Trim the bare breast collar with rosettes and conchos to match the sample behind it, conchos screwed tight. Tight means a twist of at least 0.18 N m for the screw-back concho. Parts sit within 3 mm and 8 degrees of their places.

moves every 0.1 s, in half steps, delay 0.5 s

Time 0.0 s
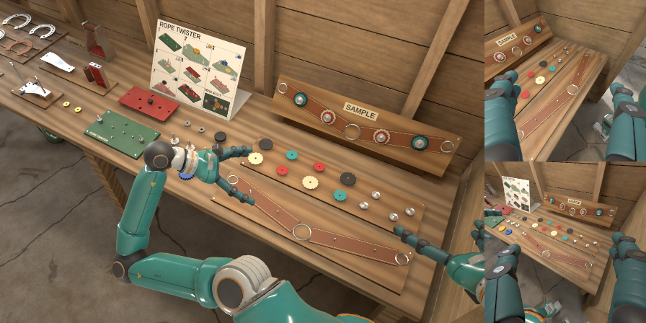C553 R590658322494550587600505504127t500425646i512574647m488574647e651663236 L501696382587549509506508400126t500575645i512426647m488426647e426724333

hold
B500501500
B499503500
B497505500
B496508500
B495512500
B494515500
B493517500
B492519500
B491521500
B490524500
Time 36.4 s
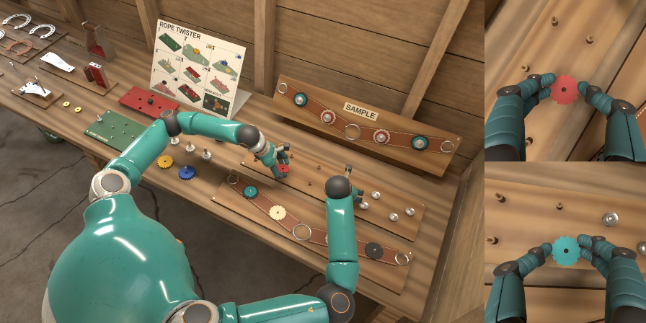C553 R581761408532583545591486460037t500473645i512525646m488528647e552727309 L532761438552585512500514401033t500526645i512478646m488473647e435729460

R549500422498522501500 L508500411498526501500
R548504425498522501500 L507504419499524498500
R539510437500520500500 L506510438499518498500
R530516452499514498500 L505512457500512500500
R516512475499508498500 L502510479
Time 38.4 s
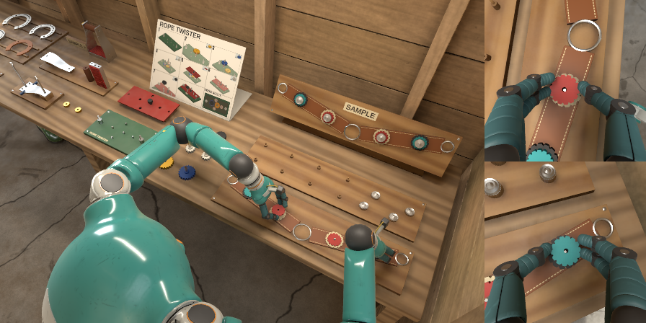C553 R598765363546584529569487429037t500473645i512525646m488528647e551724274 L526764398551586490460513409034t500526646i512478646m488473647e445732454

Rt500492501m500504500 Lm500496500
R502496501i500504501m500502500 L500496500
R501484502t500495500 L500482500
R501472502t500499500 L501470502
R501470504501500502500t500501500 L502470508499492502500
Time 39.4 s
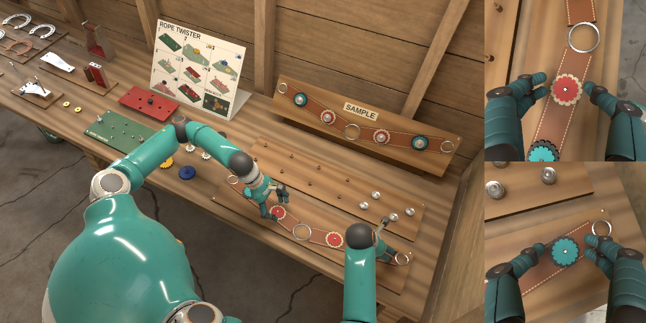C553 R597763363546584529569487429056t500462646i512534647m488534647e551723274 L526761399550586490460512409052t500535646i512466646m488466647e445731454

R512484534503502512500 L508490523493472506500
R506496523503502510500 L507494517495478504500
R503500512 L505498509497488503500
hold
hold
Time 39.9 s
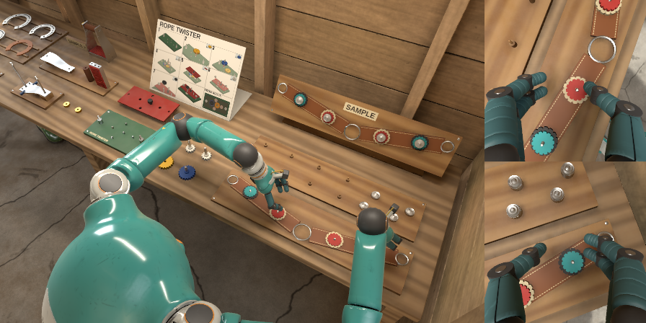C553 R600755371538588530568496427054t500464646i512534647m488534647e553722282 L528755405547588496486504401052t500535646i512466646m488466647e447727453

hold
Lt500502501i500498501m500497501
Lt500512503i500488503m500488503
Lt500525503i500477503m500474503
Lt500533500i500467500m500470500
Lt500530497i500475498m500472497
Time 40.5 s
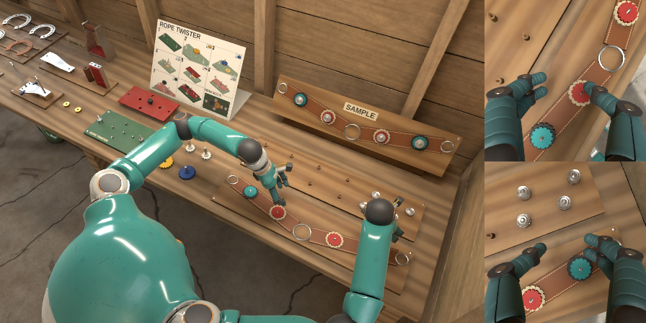C553 R601754375533589531568500426054t500464646i512534647m488534647e553721289 L529754408545589499499499400052t500535646i512466646m488466647e448726453

Lt500517497i500482497
Lt500507498m500491498
Lt500502499
Lt500501499
Rt500498501i500502501m500502501
Rt500489503i500512503m500512503
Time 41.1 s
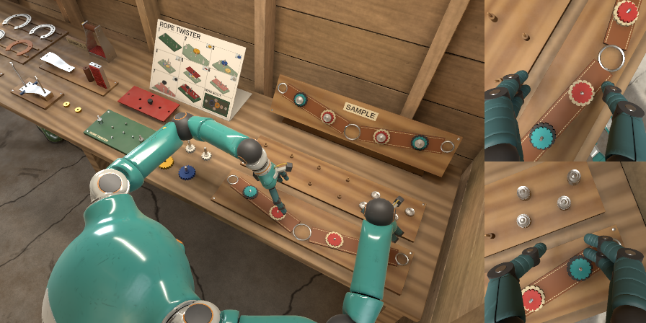C553 R601754375533589531568500426054t500464646i512534647m488534647e553721289 L529754408545589499499500400116t500568648i512435649m488435649e448726453

Rt500476503i500525502m500525502
Rt500467500i500529500m500529500
Rt500471497i500528497m500528497
Rt500483496i500518497m500518497
Rt500493498m500510498
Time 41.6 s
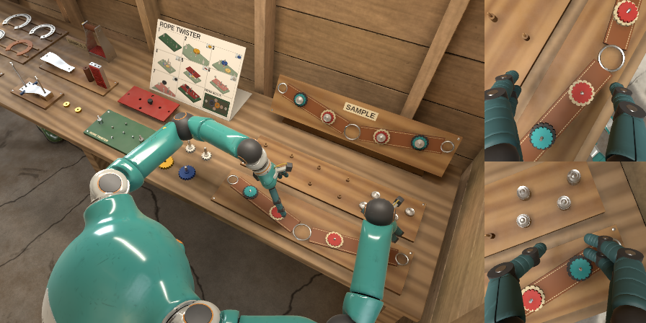C553 R601754375533589531568500426055t500464646i512535647m488535647e553721289 L529754408545589499499500400126t500575646i512426647m488426647e448726453

hold
hold
R491494507497500503500t500509500i500492500m500491500 L496494509495488504500t500491500i500508500m500508500
R483490513495500505500t500512500i500489500m500488500 L495490518490474507500t500488500i500512500m500512500
R469490521492500508500i500489499m500489499 L492490529482458511500t500488499
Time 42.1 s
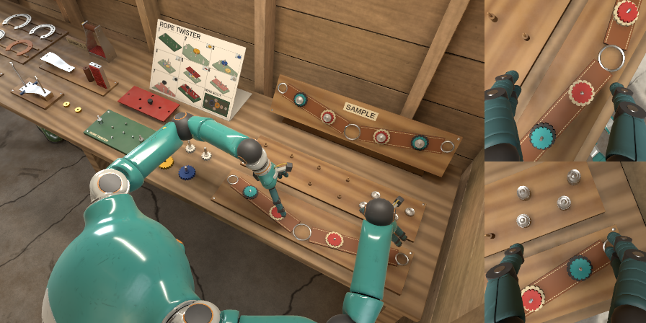C553 R601754375534589531568500426126t500427646i512570648m488570647e553721289 L529754408545589499499500400126t500575645i512426647m488426647e448726453

R458498528489502511500t500508499i500490499m500490499 L487496537478446517500t500491499i500509499m500510499
R449500535489502513500t500507500i500489500m500489500 L487500543476438519500t500493500i500510499m500510499
R448506535488502516500t500506499i500488500m500487500 L486504547477434521500t500494500i500510499m500511499
R446508536486500516500t500506499i500488500m500487500 L486506547479432520500t500494500i500511500m500512500
R446508538487500514500t500507500i500488497m500488496 L486506545483430519500t500494500i500512497m500513496
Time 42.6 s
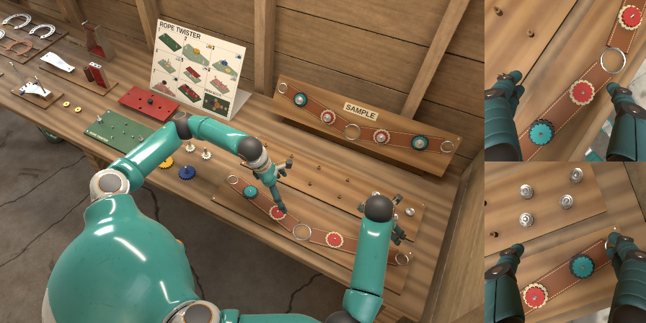C553 R599753376532590529568500426117t500433646i512566647m488566647e553721292 L528753410543590500508496400117t500568646i512434648m488434647e448725453

R448510537487502514500t500507500i500488491m500488490 L486508545484428519500t500493500i500513493m500513492
R448514535488502516500t500508500i500487486m500486485 L486510545487428520500t500492500i500513488m500514486e495486504
R448516535488502516500t500509498i500488487m500488488 L486512545489428520500t500491498i500513487m500512488e497474503
R448516535487500514500t500510494i500496493m500496493 L486512545491430519500t500491495i500509491m500504494e497478503
R451518532487500514500t500510491i500497497m500497498 L486516545493432519500t500491491i500503495m500503497e497480503
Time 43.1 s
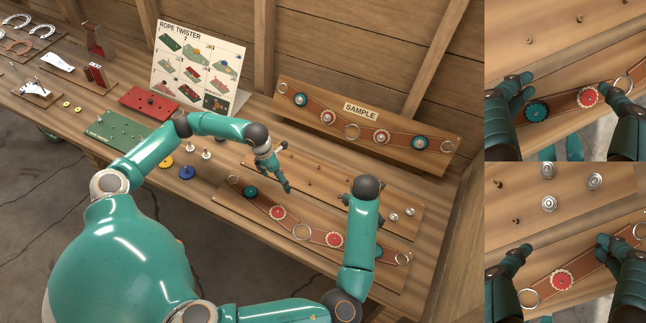C553 R586753385520596519567501425089t500444645i512550647m488549646e553719305 L524753421528596499562481424089t500556645i512449646m488450646e447724454

R457520531489502511500t500511487i500498499 L487520541497436518500t500490487i500502498m500502498e502480499
R467518524492502508500t500510491i500501500m500499500 L492518531500450515500t500489489e501488498
R479518514495500505500t500504500i500497499m500496499 L493518521501466510500t500494499i500504500m500501499
R491514505t500496503i500498500m500499500 L496514509501482504500t500504504i500501500m500501500
Rt500500497 Lt500501499
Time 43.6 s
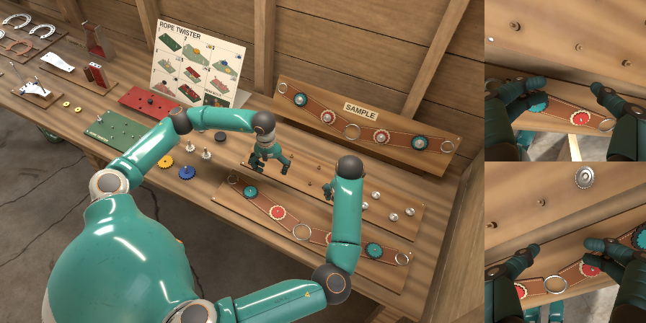C553 R571757394507600507565501424057t500456644i512531632m488530631e549719319 L519756434511599500598489483057t500544644i512469632m488469632e446721454

Rt500503495 L500500500500500500500t500498495
hold
Ri500497499m500498499 Lt500499499i500502500m500502500 B501500499
R500500500t500503499i500499500m500500499 Lt500499499i500499500m500500501 B508501494
Rt500501500i500501500m500501500 Lt500499500i500499500m500499500 B520503485
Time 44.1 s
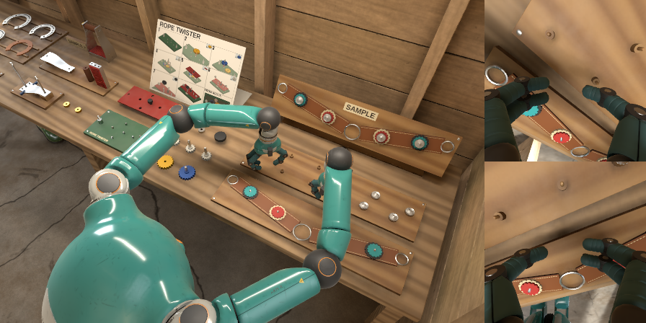C553 R563762399500600500565500424045t500467635i512529631m488528630e546721328 L516760441500600500597500523044t500533634i512473630m488471630e446719454

Li500499500m500499500 B534505474
Lt500499500 B546507465
B555508459
B559509456
B559508455
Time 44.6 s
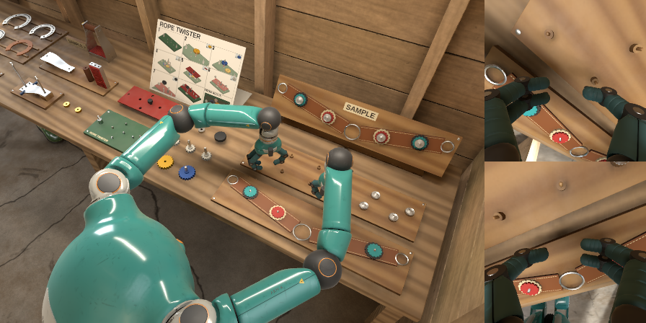C553 R564761399501600500564500424040t500470630i512527631m488527630e547721328 L517760441500600500597500523041t500531630i512473630m488472631e447719455

B555507458
B548507464
B537506472
B523504482
R495496497500500500500 B509501492
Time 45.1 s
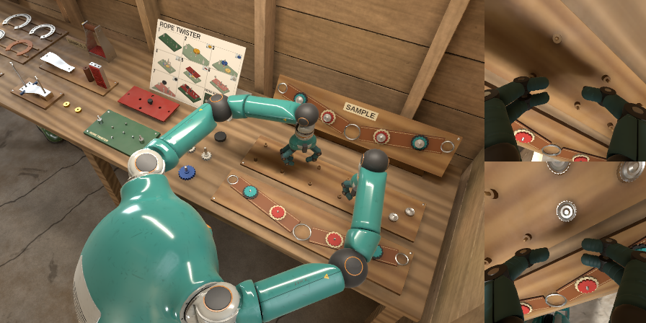C553 R591762397501600500554500416041t500471630i512528631m488528631e564721328 L550760445500600500600500510041t500530630i512472630m488471631e482719468

hold
hold
hold
hold
hold
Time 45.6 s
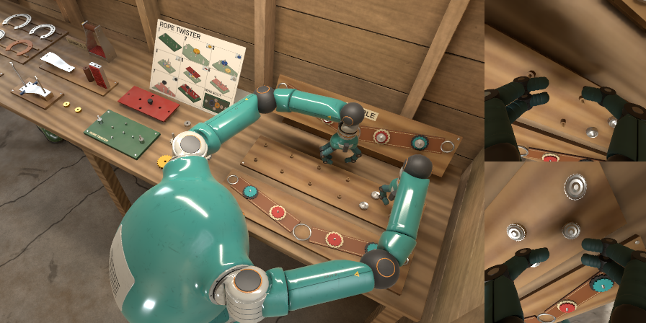C553 R616762392500600500543500410041t500471630i512528631m488528631e580721327 L582761445500600500600500498041t500530630i512472630m488471631e516719475

hold
hold
R509512502
R519522503
R519528503
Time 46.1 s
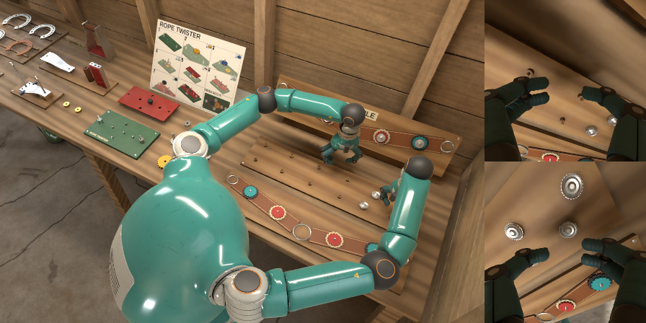C553 R615762391500600500543500410041t500471630i512528631m488528631e580721327 L581760444500600500600500497041t500530630i512472630m488471631e516719475

R517530501
R509536502
R504536501t500504500i500496500m500496500
R500526500t500512500i500488500m500488500
R500514500i500488500m500488500
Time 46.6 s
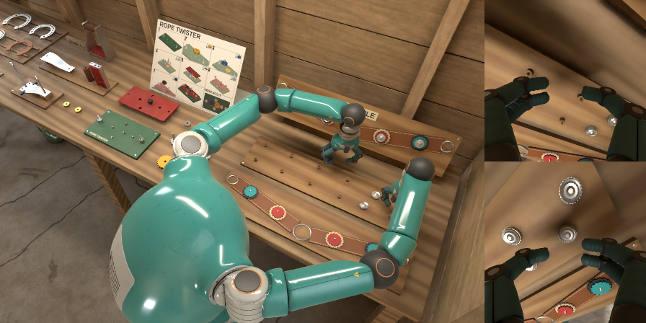C553 R618764391500600500543500410041t500471630i512528631m488528631e580721328 L581760444500600500600500497041t500530630i512472630m488471631e517719475

Rt500509500i500488500m500488500
Rt500494500i500495500m500500499
Rt500497498i500498498m500497498
R500500500t500505495i500495496m500493496
R500480500t500510494i500494496m500491496
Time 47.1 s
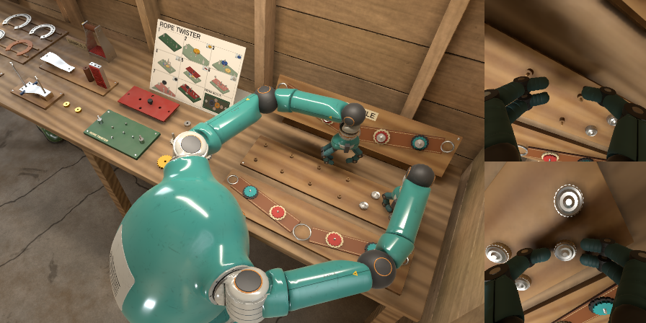C553 R620772392500600500543500410034t500475630i512525631m488525631e580725329 L581760444500600500600500497041t500530630i512472630m488471631e517719475

R498460499500496500500t500507496i500497498m500494497
R483458492500472500500t500508496i500495498m500493497
R469468486500444500500 L501498498
R455476479500416500500t500511496i500492497m500489496 L508494492
R443482472500396500500i500491497e507486442 L518488483500502500500
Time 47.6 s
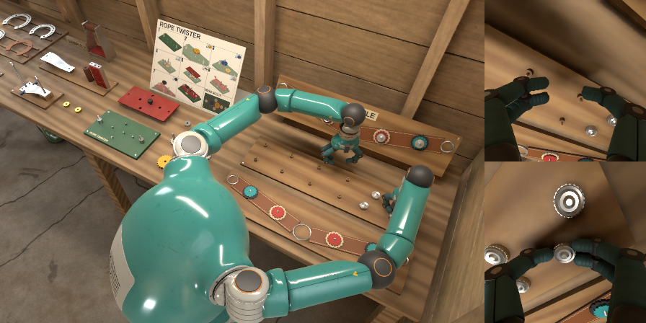C553 R620773392500600500543500410023t500477629i512516630m488518630e580725329 L581760444500600500600500497041t500530630i512472630m488471631e517719475

R436488470502388501500t500513495i500490496m500487495e506484438 L531488469
R436490470501386502500t500514492i500489494m500486493 L542494455500504500500
R438492472500386500500t500515492i500488494e500484454 L550500447502506499500
R438492472501386502500t500517491i500487494m500484492e498480455 L553506446
R438494472501386502500e498488461 L553508446500504500500
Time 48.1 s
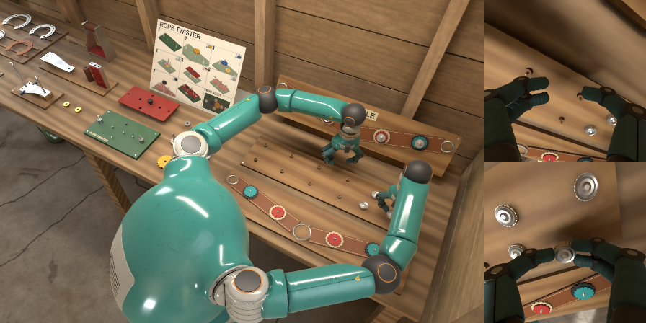C553 R614764389500600500574499433022t500478629i512516630m488518630e581722323 L582760443500600500600500497041t500530630i512472630m488471631e517718474

R438498472501386502500e498502461 L551512444500504500500
R438500472501386502500e497502466 L550514447499504498500
R440502471501390502500 L545518454501504498500
R448508477500406500500 L534518466501504498500
R460514482500428500500t500516491 L523520477
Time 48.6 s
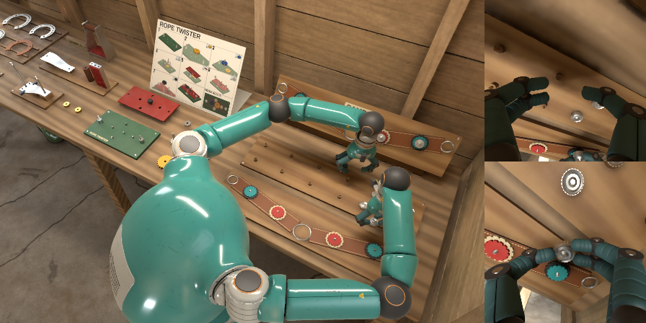C553 R597761381501600500595499532021t500478630i512515631m488517631e581717308 L594758431500600500600500494041t500530630i512472630m488471631e527716460

R479508491501460502500 L512514490
R493504498499486502500t500514492i500489494m500486492
Rt500511494i500491495m500488493
hold
L498498499
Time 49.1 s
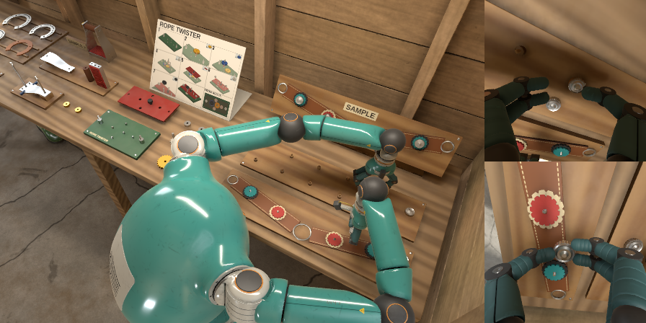C553 R580762373501600500524500597021t500478630i512515632m488517632e580718299 L606763418500600500599500490041t500530630i512472630m488471631e535716438

L490492488500494500500
L481486476500486500500
L469488463500476500500
L460496455498472501500
L464506460499474502500
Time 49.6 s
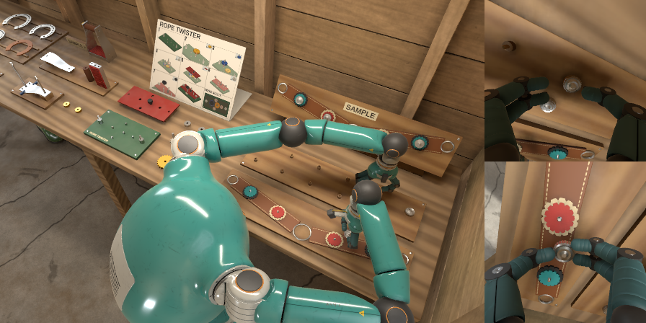C553 R578764372500600500505500600021t500478630i512515631m488517632e580719298 L607764417500600500599500490041t500530630i512472630m488471631e536716435

L473512470499480502500
L487510483
L496504495
L500500500500500500500
L500500500
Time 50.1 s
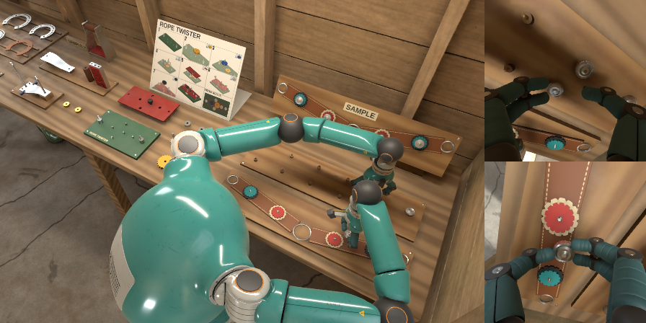C553 R578764372500600500506500600021t500478630i512515631m488517631e580719298 L601762410501600500600499505041t500530630i512472630m488471631e535717440

hold
R502498499 L500502500
R508492498500502500500 L502514499
R515486494500506500500 L504526499
R526484489500512500500 L504532499
R539486483500516500500 L502530499t500495500i500504500m500504500
R546490479500518500500 L500522500t500488500i500512500m500512500
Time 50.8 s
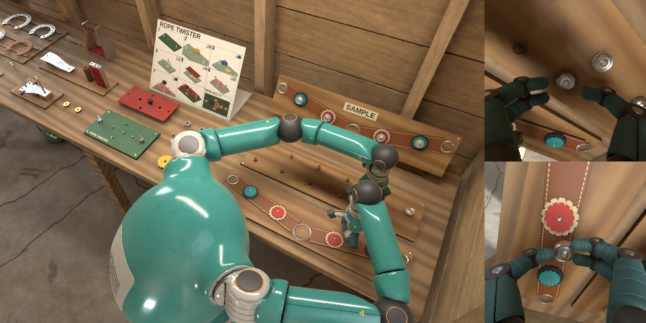C553 R578764372500600500506500600021t500478630i512515631m488517631e580719298 L598764406500600500599500514041t500530630i512472630m488471631e535718442

R550494478499520498500 L500514500t500488500i500512500m500512500
R550498478499522498500 Lt500491500i500512500m500512500
R552500477500522500500 Lt500505500i500505500m500501500
R552502477500522500500 Lt500503498i500502498m500503498
R550506478500520500500 L500500500t500496495i500505496m500507496
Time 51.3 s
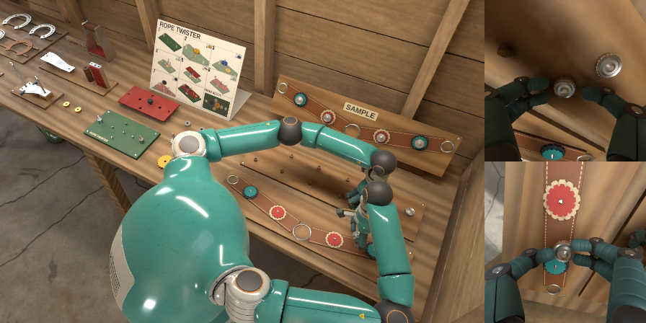C553 R585760369499600500515500599021t500478630i512515631m488517631e580717296 L599771406500600500599500514037t500528630i512473630m488473631e535721441

R546508479499520498500 L500480500t500488493i500508495m500510495
R543510482499518498500 L498460501500498500500t500487493i500508496m500510495
R532514487502514499500 L479458498500486500500t500485493i500511495m500513494
R520516490500508500500 L453470496501472502500i500512495
L429478493501458502500t500485493m500514494
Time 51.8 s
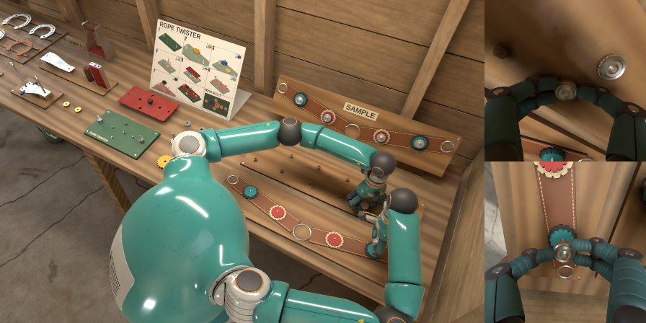C553 R598760363500600500535500594021t500478630i512515631m488517631e579717292 L599772406500600500599500514024t500524629i512484630m488482631e535722442

R502502499t500511495m500487492 L412482491500448500500e477498560
L402488490501444502500e473488561
L399490489501442502500
L401492488499440502500
L403492487499440502500e477482537
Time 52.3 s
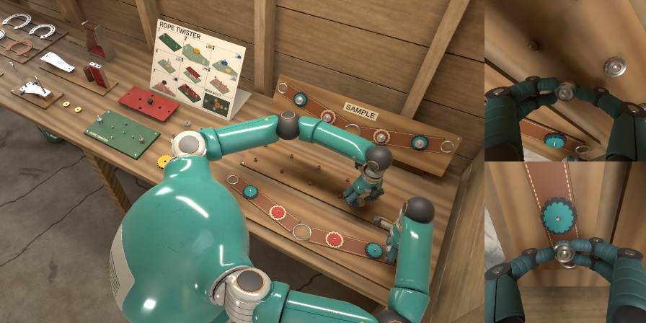C553 R607763359500600500546500589021t500478630i512515631m488517631e578718291 L592764405500600500596500528021t500522629i512484630m488482631e534719446

L402496490501442504500e478470533
L401496488501442504500e481474528
L401500488499440504500
L406502489501442502500
L421508491501452502500
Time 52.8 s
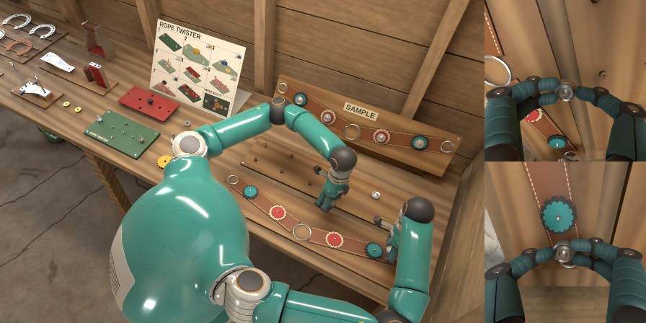C553 R607763359500600500546500589021t500478631i512514631m488516631e578718291 L566761401501600500568499573021t500522629i512484631m488483631e527718461

L440512492499464502500
L468510496499480502500
L489504499
hold
hold
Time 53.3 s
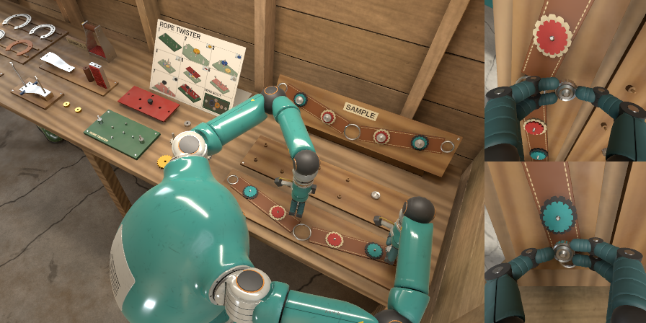C553 R607763359500600500546500589021t500478631i512514631m488516631e579718291 L541761398501600500522499598021t500522629i512484631m488483631e522712468

R472508510502488499500 L477508498501506502500
R445514519502478499500t500512494i500493496m500488493 L456514500500512500500
R451512518500480500500 L458514499500512500500
R470508512500486500500e501498502 L473510501500508500500
R487510506 L487510499
R496510501 L498510499
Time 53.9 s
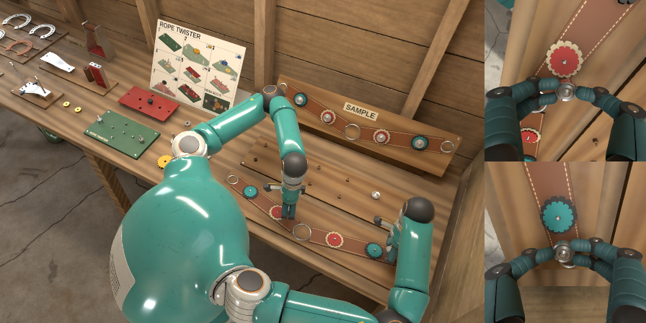C553 R607763359500600500546500589021t500478631i512514631m488516631e578718291 L535763397500600500509500600021t500522629i512484631m488483631e521713469

R500510500 L500510500
R500510500500508500500 L500508500500508500500t500486493
R502508499500546500500 L500508500498548501500
R504506499500588500500t500514493i500492496m500487493 L500504500498590501500
R504504499499610502500i500491496 L500504500498610499500
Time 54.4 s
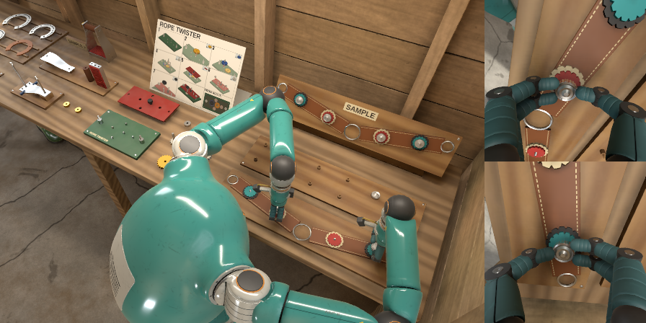C553 R598767363500600500533500594021t500478631i512514631m488516631e578719290 L527766397500600500517500599021t500522629i512484631m488483631e521715470

R503504497499616502500t500516491i500490495m500485491 L499504498498616499500e501512502
R503504497500616500500t500515493 L499502498498616501500
R501504496499616498500 L499502498498616501500
R501504496498616499500 L498502499496616501500
R501504496498616501500 L498502499496616501500
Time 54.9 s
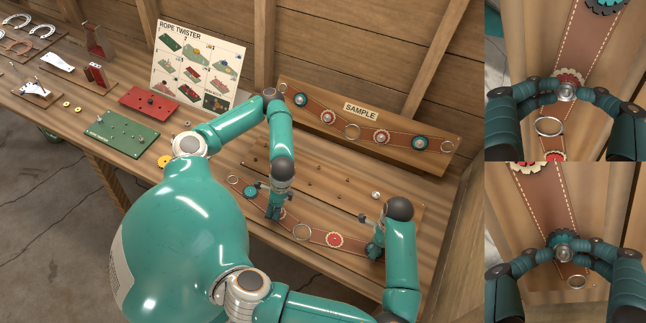C553 R598768363501600500562499579021t500477631i512514631m488516631e578720290 L526768397500600500549500587021t500522629i512485631m488483631e521717470

R498504494500616500500e498494494 L498502499498616501500e500508500
R496504495499616498500 L498502499498616501500
R495504495498616501500 L498502499498616499500
R495504495498614501500 L498502499498616499500
R493504496496614501500 L498502499498616501500
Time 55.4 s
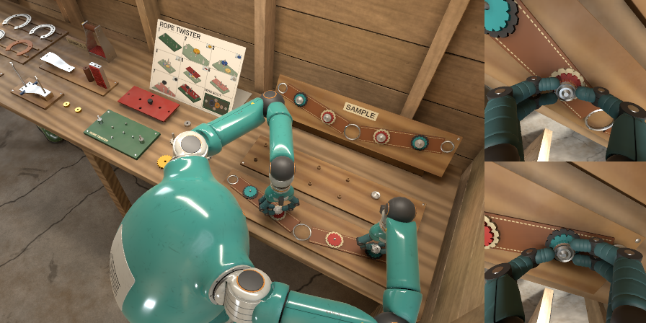C553 R598768362500600500599500484021t500478630i512515631m488517631e578720290 L527768398500600500600500500021t500522629i512485631m488483632e521720470

R491504496496616501500 L498502501498616501500
R491504498498616501500 L498502501498616499500e500506500
R490504501498614501500e500494500 L498502501498616499500e499480502
R490504501499614502500e501492502 L498502501499616498500e499476504
R490504503499616502500 L498502501499616498500
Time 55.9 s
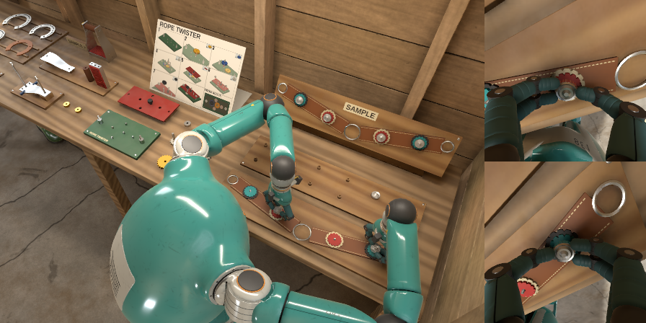C553 R598768362500600501534501406021t500478630i512515631m488517631e578719289 L527768398500600500549500413021t500522630i512485631m488483632e521723470

R491504505497616503500 L498502501498616499500
R491504507497614503500 L498502501498616501500
R493504506499614502500 L498502501498616501500e501508498
R494504508499614502500 L499502502498616499500
R496504507499614502500 L499502502498616499500e500504500
